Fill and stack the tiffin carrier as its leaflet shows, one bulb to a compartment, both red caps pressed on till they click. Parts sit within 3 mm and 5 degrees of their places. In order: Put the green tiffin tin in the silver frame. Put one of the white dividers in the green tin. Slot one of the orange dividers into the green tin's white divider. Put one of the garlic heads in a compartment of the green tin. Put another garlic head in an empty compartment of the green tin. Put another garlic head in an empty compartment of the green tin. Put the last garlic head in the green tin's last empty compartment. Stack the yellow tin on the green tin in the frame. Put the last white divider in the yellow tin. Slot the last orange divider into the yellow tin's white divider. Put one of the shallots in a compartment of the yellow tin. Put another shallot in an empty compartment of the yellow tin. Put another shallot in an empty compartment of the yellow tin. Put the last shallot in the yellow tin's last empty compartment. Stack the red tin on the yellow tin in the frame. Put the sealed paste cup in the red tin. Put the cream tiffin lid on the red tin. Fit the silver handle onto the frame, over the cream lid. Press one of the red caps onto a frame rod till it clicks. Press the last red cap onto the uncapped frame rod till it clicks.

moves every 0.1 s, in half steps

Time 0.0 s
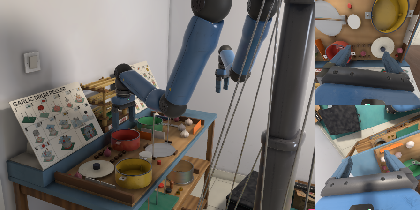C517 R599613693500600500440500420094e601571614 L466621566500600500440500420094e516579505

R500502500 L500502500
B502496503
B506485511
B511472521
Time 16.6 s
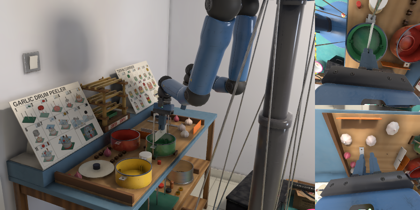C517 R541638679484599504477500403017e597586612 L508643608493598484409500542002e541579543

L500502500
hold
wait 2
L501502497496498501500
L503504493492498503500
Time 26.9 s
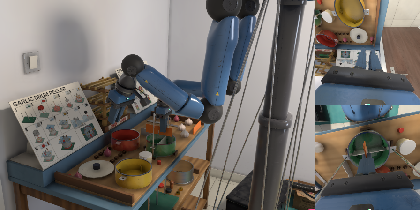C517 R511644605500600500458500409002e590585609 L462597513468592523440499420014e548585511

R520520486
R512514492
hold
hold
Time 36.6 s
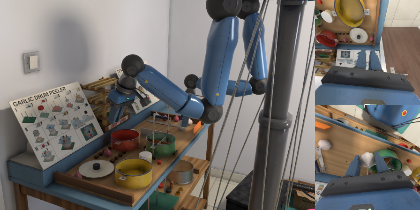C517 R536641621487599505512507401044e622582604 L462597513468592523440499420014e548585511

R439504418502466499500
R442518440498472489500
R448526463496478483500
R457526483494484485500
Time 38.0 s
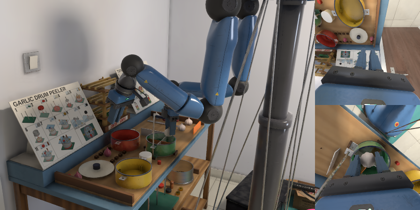C517 R520648610500600500535500406044e600586610 L462597513468592523440500420014e548585511

R499524498
R499538498
R500546500
R500546500
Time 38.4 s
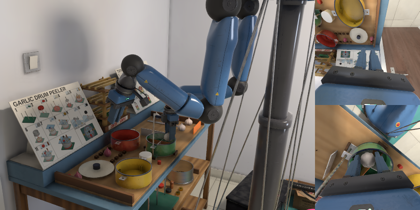C517 R520655610500600500535500406044e598586610 L462597513468592523440499420014e548585511

R500534500
R500522500500500500500
R500512500
hold
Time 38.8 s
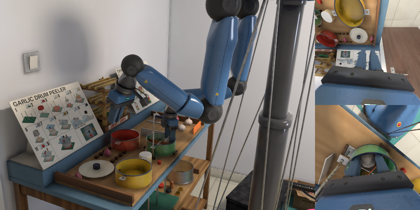C517 R520661610500600500535500406044e597586610 L462597513468592523440499420014e548585511

hold
R500502500500500500510
R500502500500500500503
R500498500
R500484500
R502466499
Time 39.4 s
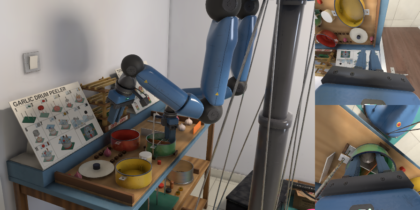C517 R520658610500600500535500406047e598586610 L462597513468592523440500420014e548585511

R502454499501500502500
R506448501502500506517
R518446502506500513500
R533450506508500519500
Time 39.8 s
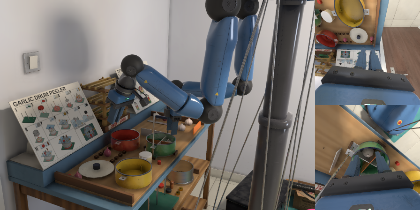C517 R521647610495600503535504406047e604585610 L461597513468592523440500420014e548585511

R544456521508500519500
R552464540507500514500
R553478566503502505500
R550492587498502497500
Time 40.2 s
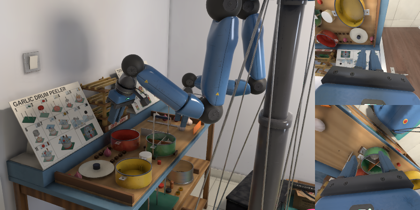C517 R534638621486599506534511407064e620583608 L462597513468592523440499420014e548585511

R542508603496500491500
R533522611496500488500
R519532616496500488500
R508538614496500488500
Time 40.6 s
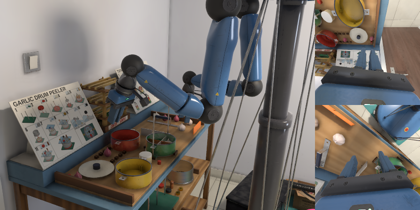C517 R540643645493600502535504406064e613584601 L462597513468592523440500420014e548585511

R500542609498500489500
R494544601497500492500
R493540585498500494500
R494534569
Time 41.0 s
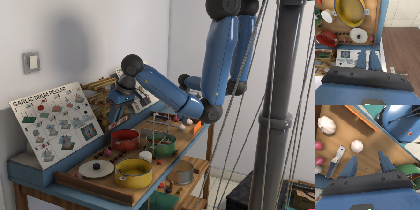C517 R539651666499600499535500406064e598586610 L462597513468592523440499420014e548585511

R495528552502500496500
R497520538
R498514526
R500510514
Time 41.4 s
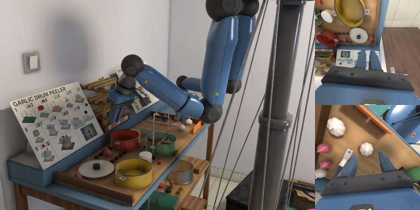C517 R538655673500600500535500406064e593585616 L462597513468592523440500420014e548585511

hold
hold
R500502500
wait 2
R499520498
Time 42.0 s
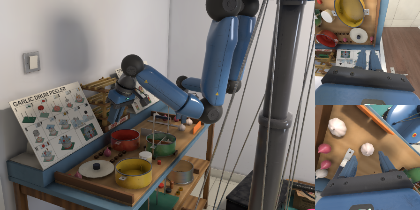C517 R538655673500600500535500406064e593585616 L462597513468592523440500420014e548585511

R499538498497502499500
R499546498
R500544500500500500500
R500534500
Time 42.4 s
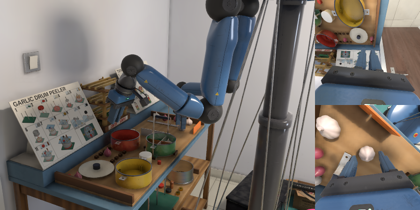C517 R538665673500600499534499406064e591585618 L462597513468592523440499420014e548585511

R500522500
R500512500
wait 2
R500502500500500500460
R500504500500500500460
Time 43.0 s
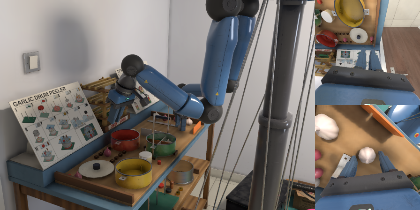C517 R538667673500600499534499406064e590585618 L462597513468592523440499420014e548585511

R500504500500500500460
R500502500
R500502500500500500460
R500502500500500500490
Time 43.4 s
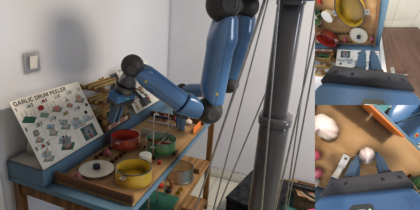C517 R538667673500600499534499406044e590585618 L462597513468592523440499420014e548585511

R500502500500500500490
R500502500500500500490
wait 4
R499484498
R492466496
R476456483499500498500
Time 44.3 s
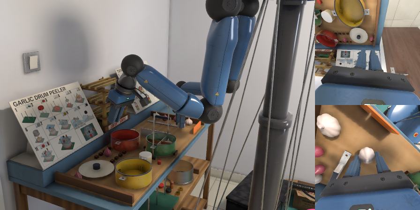C517 R537661672500600499534499406044e591585617 L462597513468592523440499420014e548585511

R455450466499500496500
R435440448497500492500
R424434436496500491500
R420436426496500491500
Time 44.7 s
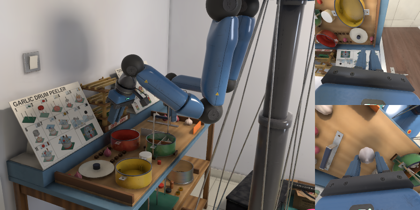C517 R522647660506600498534496406044e587584618 L462597513468592523440499420014e548585511

R419442417496500491500
R425450408494500492500
R432460398494500492500
R442476387496500491500
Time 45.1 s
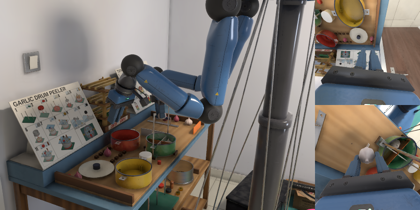C517 R506637639513599496534492406044e576582618 L462597513468592523440499420014e548585511

R452492380497500492500
R463510380
R471526384499500506500
R479536403502500513500
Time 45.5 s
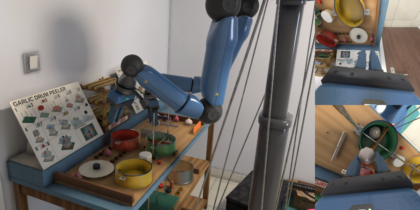C517 R498640613513599496534492406044e571581612 L461597513468592523440499420014e548585511

R487540424504500517500
R490536446504500517500
R492532464503500515500
R495524479501500509500
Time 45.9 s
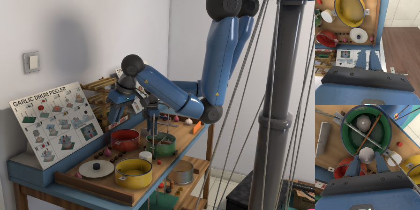C517 R497646603503600499535498406044e574582608 L462597513468592523440499420014e548585511

R498516489502500506500
R499510496
hold
hold
hold
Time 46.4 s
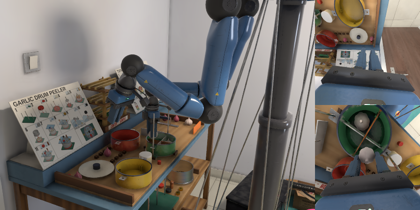C517 R496648601500600500535500406044e576583608 L462597513468592523440499420014e548585511

hold
R500506500498498501500
R501514497
R501528497
R500538500
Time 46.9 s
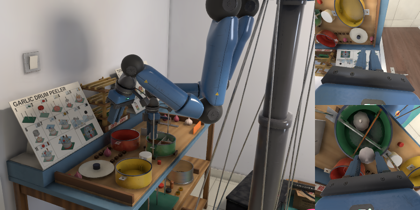C517 R496651601500600499535499406044e576583608 L462597513468592523440499420014e548585511

R500544500
R500546500
R500536500
R500522500
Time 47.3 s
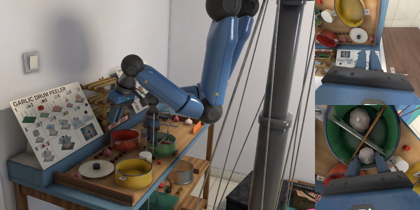C517 R497660601500600499535499406044e574582608 L462597513468592523440499420014e548585511

R500510500
hold
hold
R500502500500500500510
R500504500500500500503
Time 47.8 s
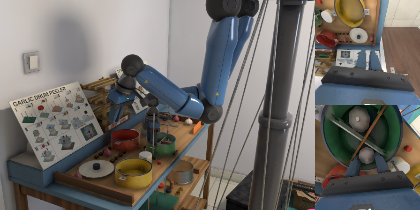C517 R497661601499600499535500406044e574582608 L462597513468592523440499420014e548585511

R500492500
R499472498
R498458501
R501450504
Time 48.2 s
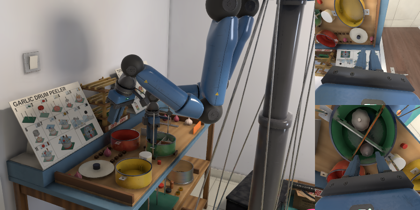C517 R496653601499600499535500406047e575582608 L462597513468592523440500420014e548585511

R503448515499508496500
R507452532498518494500
R512454553498530494517
R518456572497542492500
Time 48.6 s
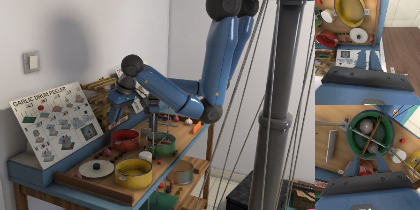C517 R498643608502600498522498403047e577583609 L462597513468592523440500420014e548585511

R523460583499548491500
R531470588500550493500
R535482590503552493500
R540496589504552495500
